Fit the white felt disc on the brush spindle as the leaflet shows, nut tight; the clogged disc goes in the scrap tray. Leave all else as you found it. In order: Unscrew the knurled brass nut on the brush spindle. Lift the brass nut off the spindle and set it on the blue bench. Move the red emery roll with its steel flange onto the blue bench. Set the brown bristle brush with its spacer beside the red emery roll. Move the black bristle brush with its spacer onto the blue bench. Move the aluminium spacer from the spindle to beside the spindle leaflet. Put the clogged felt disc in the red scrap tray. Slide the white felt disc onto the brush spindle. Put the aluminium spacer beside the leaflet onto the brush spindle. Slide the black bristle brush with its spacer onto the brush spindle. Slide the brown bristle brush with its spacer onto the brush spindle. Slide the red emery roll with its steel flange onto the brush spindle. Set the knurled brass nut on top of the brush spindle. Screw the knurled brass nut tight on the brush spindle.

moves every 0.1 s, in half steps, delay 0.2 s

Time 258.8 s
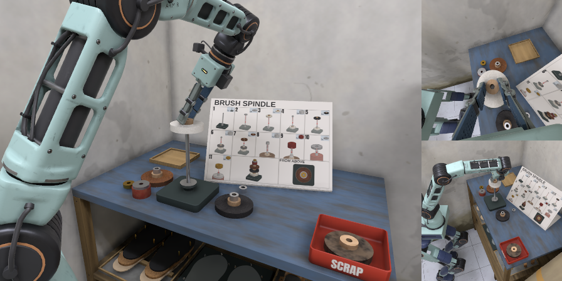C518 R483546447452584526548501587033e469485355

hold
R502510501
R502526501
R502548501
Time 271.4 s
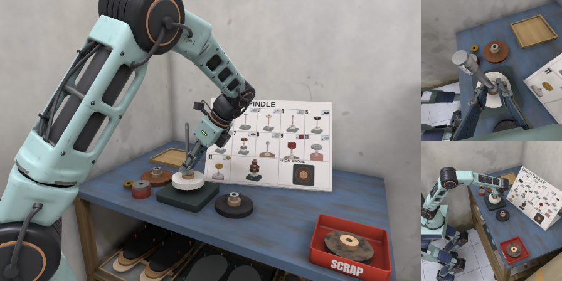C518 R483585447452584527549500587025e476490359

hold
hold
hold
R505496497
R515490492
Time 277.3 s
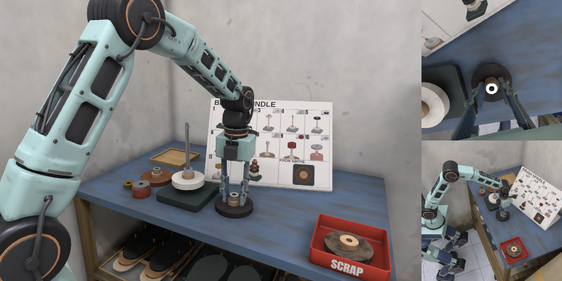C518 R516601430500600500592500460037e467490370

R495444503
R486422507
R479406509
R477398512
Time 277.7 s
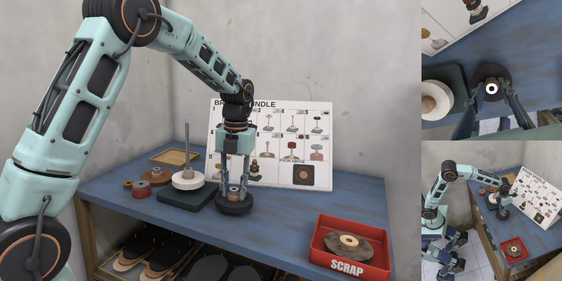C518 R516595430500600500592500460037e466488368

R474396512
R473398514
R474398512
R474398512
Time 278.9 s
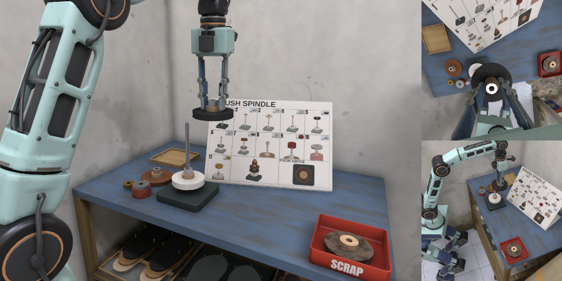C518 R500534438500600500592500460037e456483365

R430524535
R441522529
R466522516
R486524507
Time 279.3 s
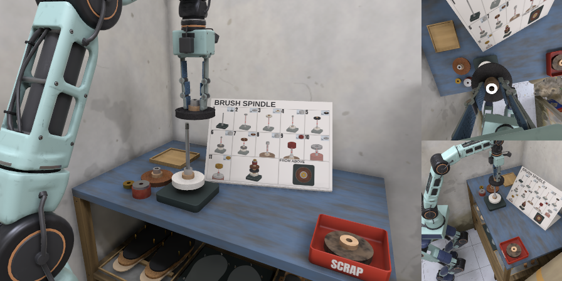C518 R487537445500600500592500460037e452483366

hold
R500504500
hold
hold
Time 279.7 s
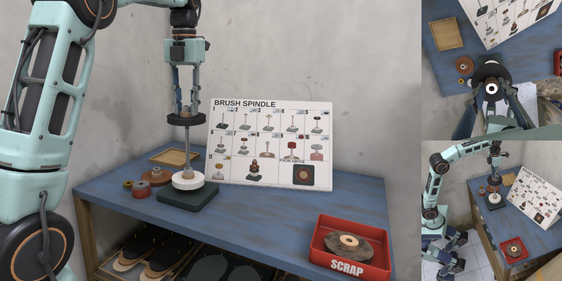C518 R482541447500600500592500460037e450482366

hold
R500502500
R500506500
R500508500
R500510500
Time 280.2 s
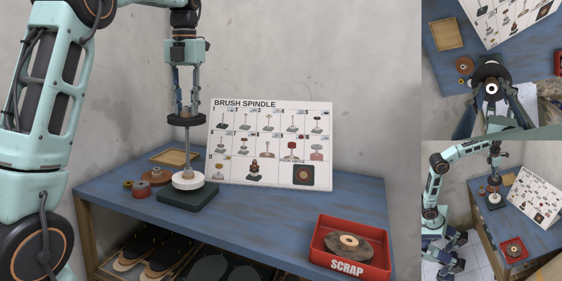C518 R482542447500600500592500460037e450482366

R500510500
R500510500
R500510500
R501510498
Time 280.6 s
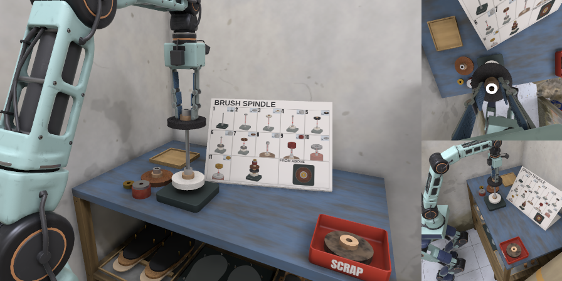C518 R482544447500600500592500460037e450482366

R501510498
R500510500
R499510502
R500510500
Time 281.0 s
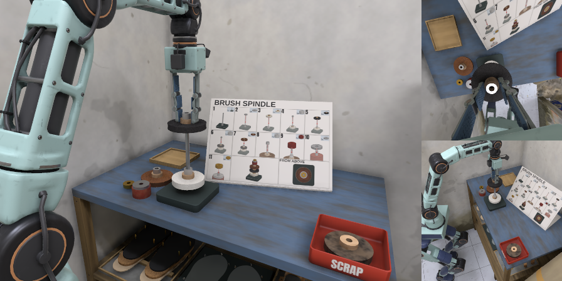C518 R483546447500600500592500460037e450482366

hold
hold
hold
R500510500
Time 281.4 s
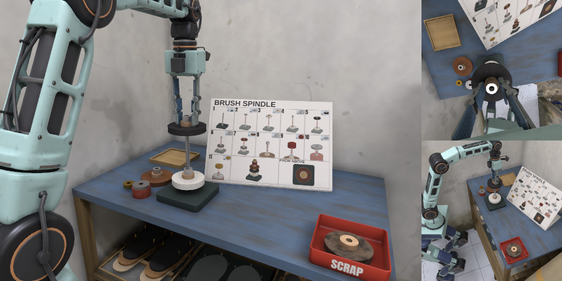C518 R483548447500600500592500460037e450482365

R500524500
R500544500
R500560500
R500572500
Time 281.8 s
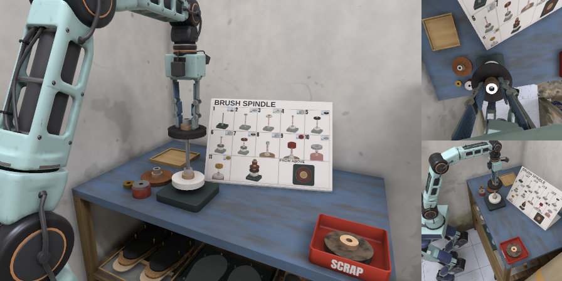C518 R483552447500600500592500460037e450482365

R500576500
R500572500
R500564500
R500546500
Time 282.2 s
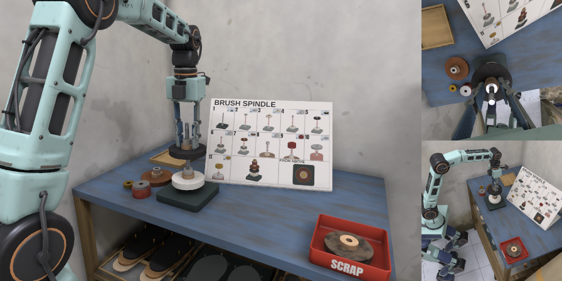C518 R483568447500600500592500460037e451482366

R500528500
R500518500
R500514500
hold
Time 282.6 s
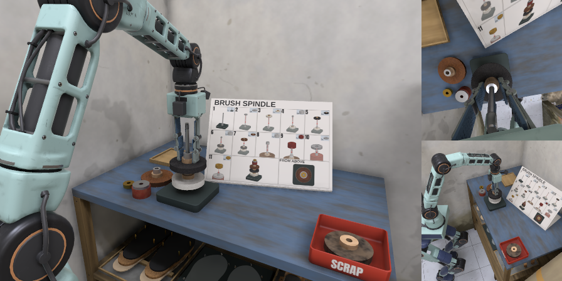C518 R483577447500600500592500460037e452483368

hold
R500502500500500500517
hold
hold
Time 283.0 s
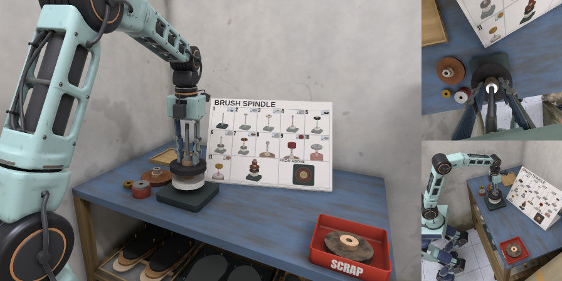C518 R483578447500600500592500460037e452484368

hold
R498498499
R497494492
R490486481
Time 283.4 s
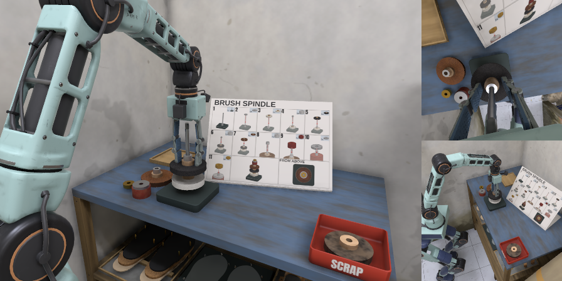C518 R483578447500600500592500460054e452484368

R483476464
R474468454
R463470463
R452480483
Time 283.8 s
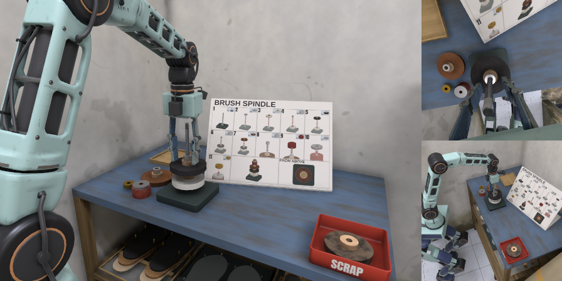C518 R480575441500600500592500460054e450481364

R433492508
R419496528
R416500534
R423502535
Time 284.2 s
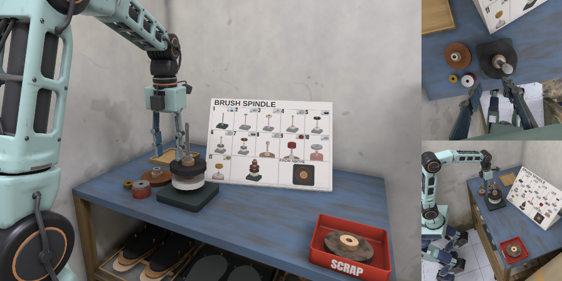C518 R467571440500600500592500460054e444478357

R442504540
R463510547
R485528555
R498544561
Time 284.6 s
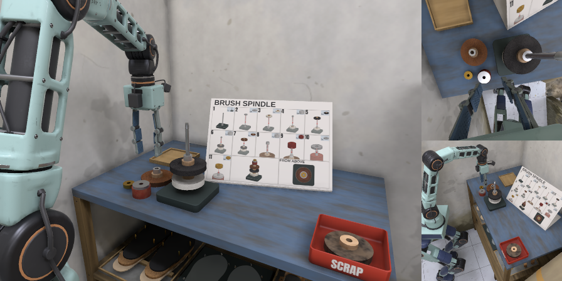C518 R453571448500600499592499460054e442480362

R506556570
R505560575503502500500
R504558572e504544569
R505550562
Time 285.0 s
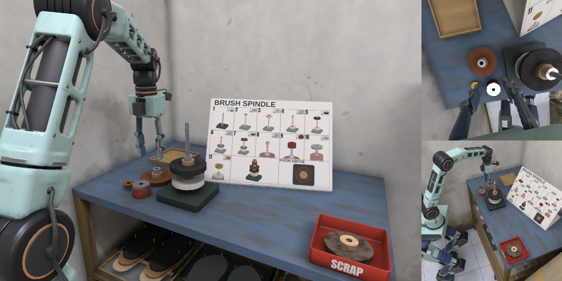C518 R452581462500600499591500460054e445486376

R504536545
R502522528
hold
R500502503
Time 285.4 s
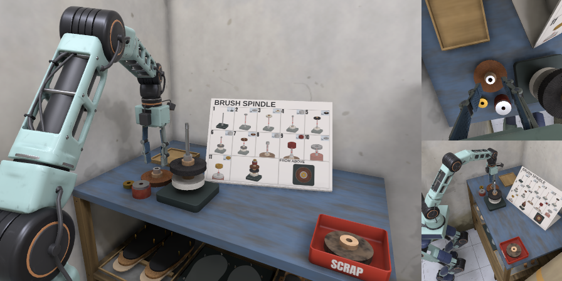C518 R453591474500600500591500459054e447495389

hold
hold
hold
R500510500
R500520500
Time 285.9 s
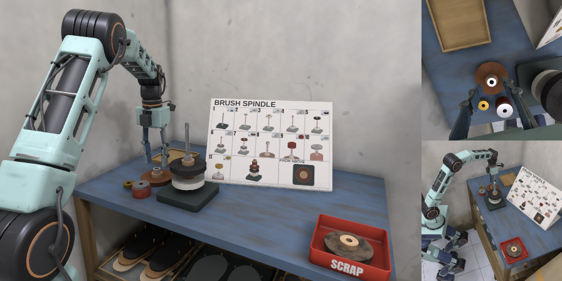C518 R453591475500600500591500459054e447496390

R500534500
R500542500
R502538501
R500526500
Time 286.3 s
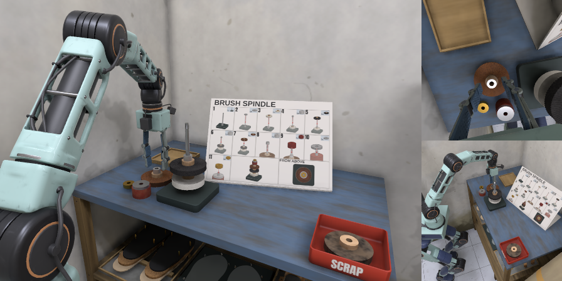C518 R453596475500600500591500459054e447497391

R500512500
hold
hold
R500500500500500500479
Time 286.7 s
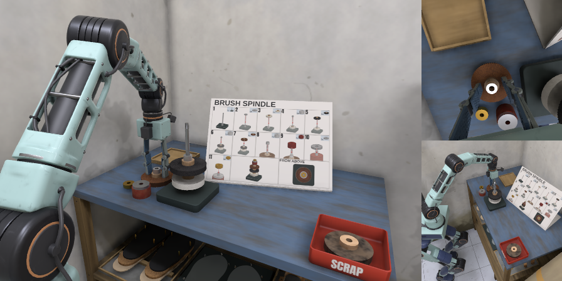C518 R453602475500600500591500459054e448499393

R500500500
hold
hold
hold
hold
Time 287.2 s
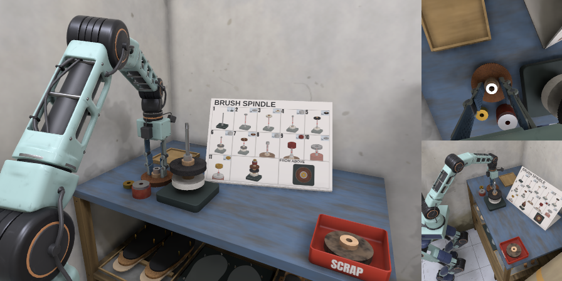C518 R453602475500600500591500459037e448499393

R500500500500500500495
hold
hold
hold
hold
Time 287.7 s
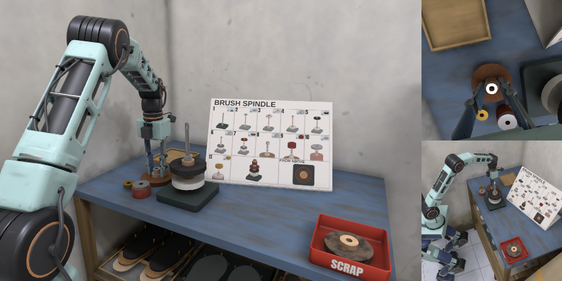C518 R453602475500600500591500459037e448499393

R500486500
R501470498
R507442495
R511420491
R516402485
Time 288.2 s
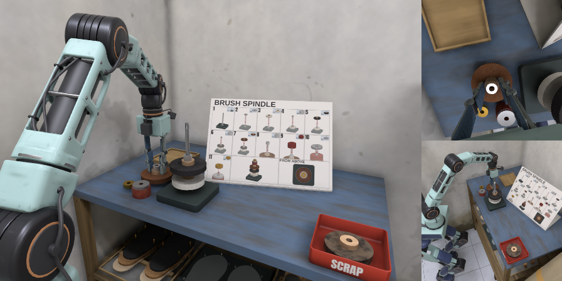C518 R453597474500600500591500459037e447498392

R520398480
R521398478
R522396480
R521398478
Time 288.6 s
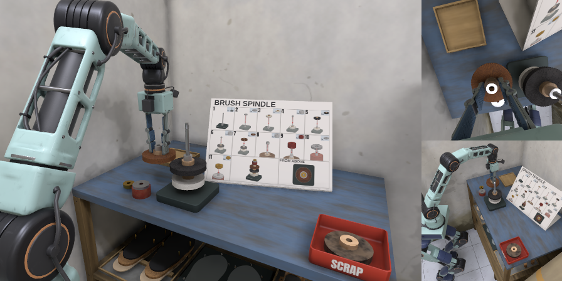C518 R457576471500600501591500459037e447492385

R521398478
R522398480
R522400480
R520410480
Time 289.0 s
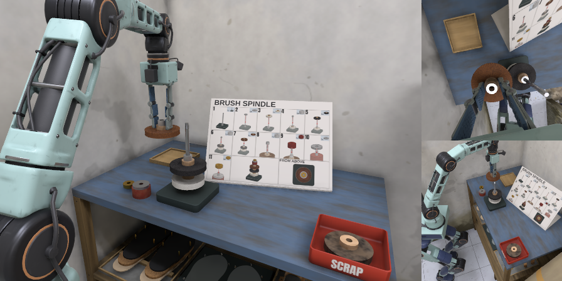C518 R462554466500600501591500459037e447489380

R518422481
R524450478
R532478472
R548502456
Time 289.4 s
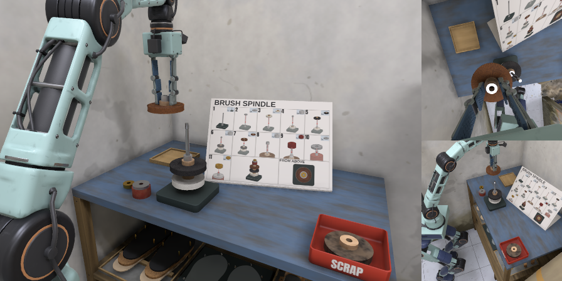C518 R466535462500600501591500459037e448488379

R561518444
R561522444
R549522455
R528522474
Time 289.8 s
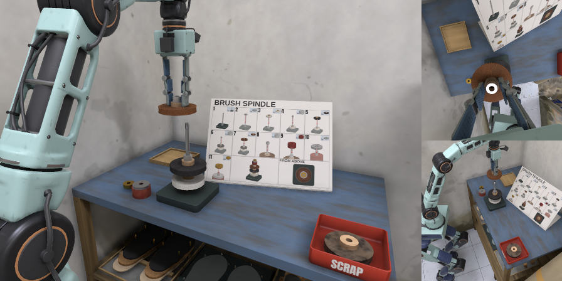C518 R477536452500600501591500459037e450485371

R512522489498500499500
R503514497
hold
hold
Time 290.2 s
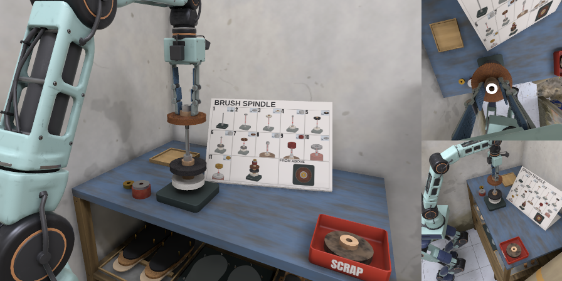C518 R483541447500600500591500459037e450482366

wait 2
R500500500
R500504500
R500508500
R500508500
R500510500
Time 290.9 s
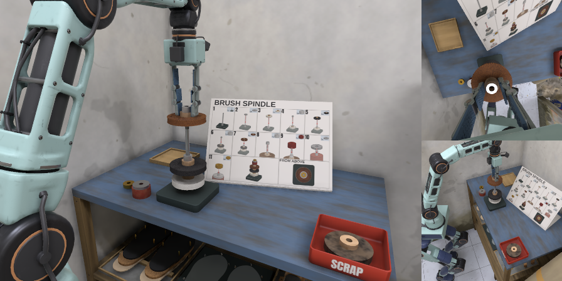C518 R483542447500600500591500459037e450482366

R500510500
R500510500
R500510500
R500512500
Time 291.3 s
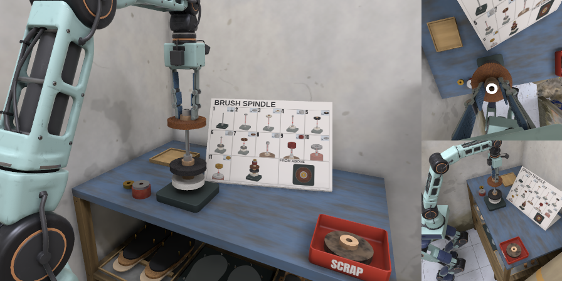C518 R483544447500600500591500459037e450482366

R500512500
R500510500
R500508500
R500506500
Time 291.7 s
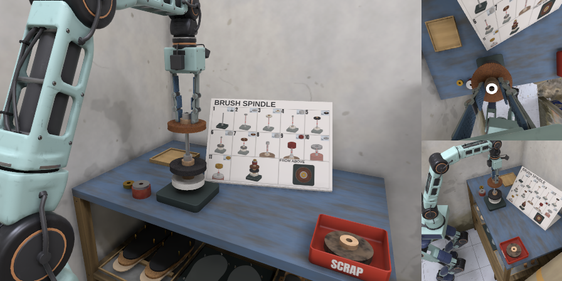C518 R483547447500600500591500459037e450482366

hold
hold
R500510500
R500522500
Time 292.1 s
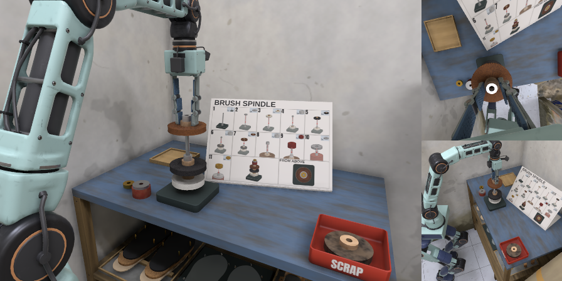C518 R483548447500600500591500459037e450482365

R500540500
R500554500
R500558500
R501554498
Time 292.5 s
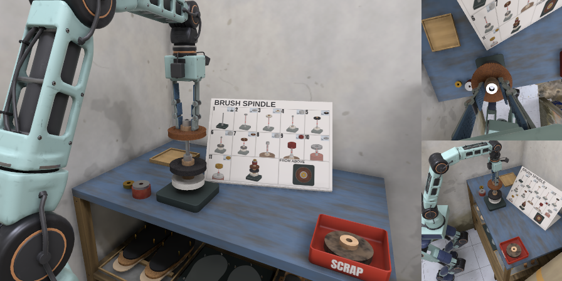C518 R483553447500600500591500459037e450482365

R501540498
R500528500
R500516500
R500512500
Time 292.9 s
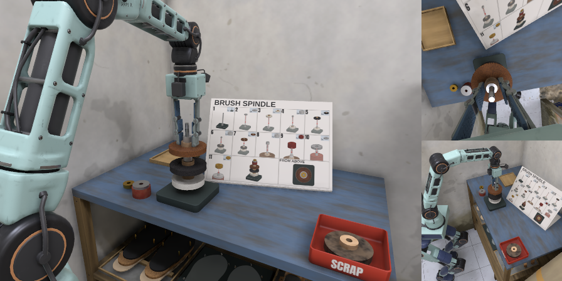C518 R483564447500600500591500459037e451482366

R500506500
hold
hold
R500502500500498500517
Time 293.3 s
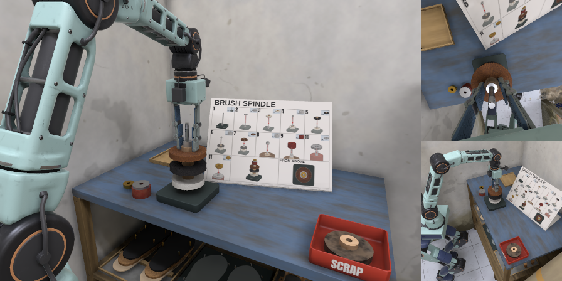C518 R483567447500600500591500459037e451483366

hold
hold
hold
hold
hold
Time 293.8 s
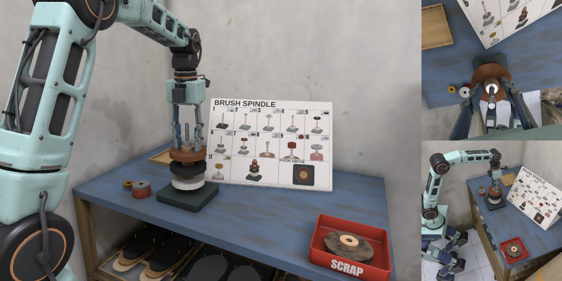C518 R483567447500600500592500460054e451483366

R497496495
R492490485
R485480471
R478468455500498500500
R469468456500492500520
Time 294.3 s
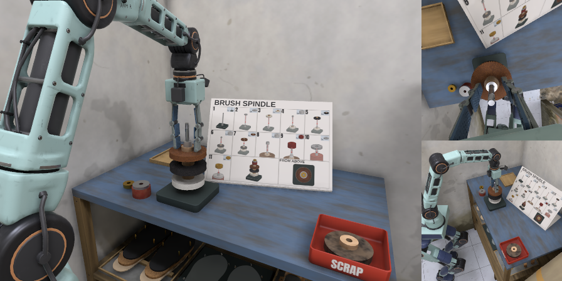C518 R482567446500600500592500460054e450482365

R465476473500484500500
R461488493497474500500
R457494508497468500500
R456498515499464502500
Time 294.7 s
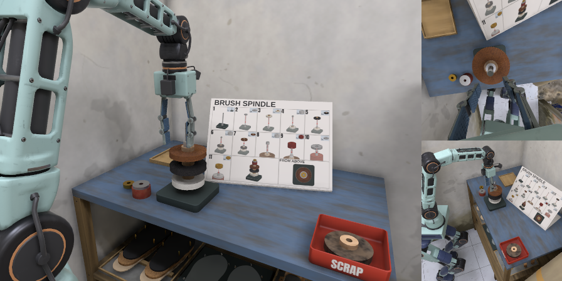C518 R476560438501600501594500466067e445478356

R456500518500462500500
R459502517500462500500
R457504516500464500500
R459510517500464500500
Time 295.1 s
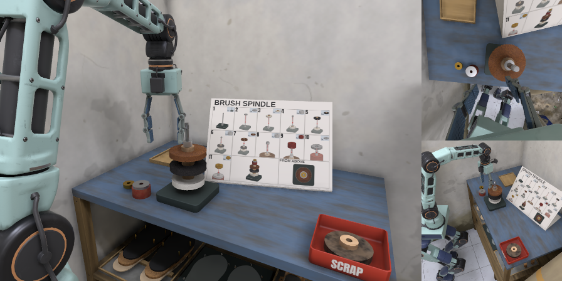C518 R466560440500600500600500492074e443478356

R459518517499464502500
R459530517499464502500
R460544516500464500500
R466562513500466500500
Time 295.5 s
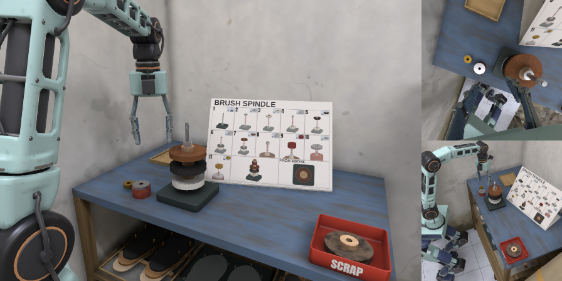C518 R457562444500600500598500519074e443479358

R471584512500466500500
R474594512502470501500
R477592509502474501500
R482574506500480500500
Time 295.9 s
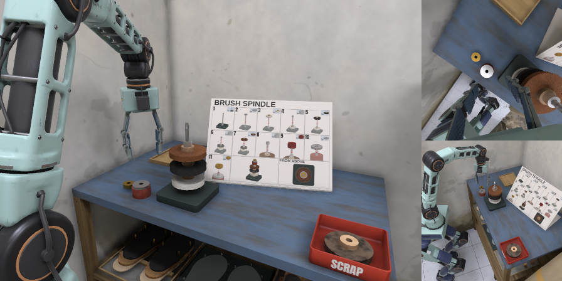C518 R450575447501600499590500544074e444480363

R488550505500486500500
R495526503502492501500
R497508500
hold
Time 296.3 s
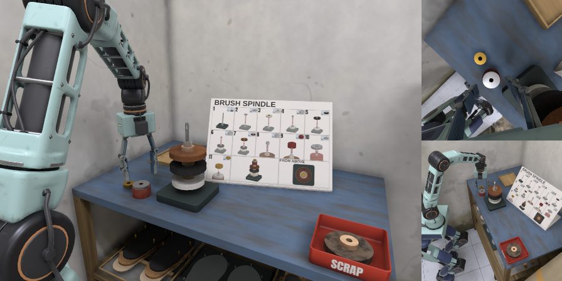C518 R446592449500600499581500558074e445483370

hold
hold
hold
R502512501
R500524500
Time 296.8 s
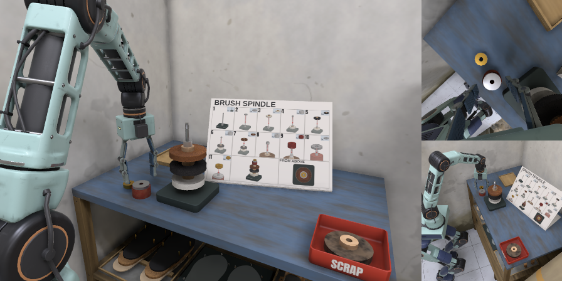C518 R445593449500600500581500559074e446483370

R500540500
R500548500
R500544500
R498530499
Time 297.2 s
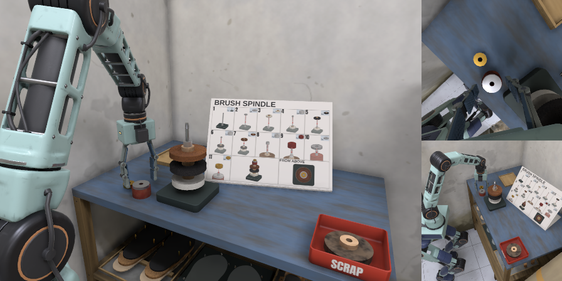C518 R445597449500600500581500559074e446484372

R498514499501498498500
hold
R500500500500500500500
R500500500500500500479
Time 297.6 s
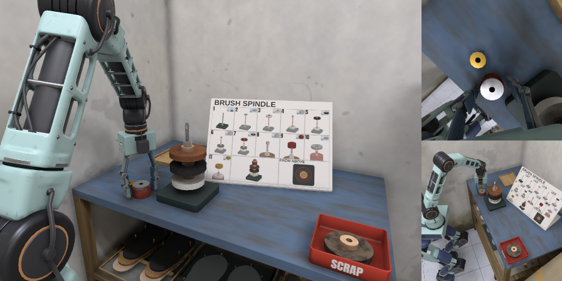C518 R445605448500600500581500559074e447486375

hold
hold
hold
hold
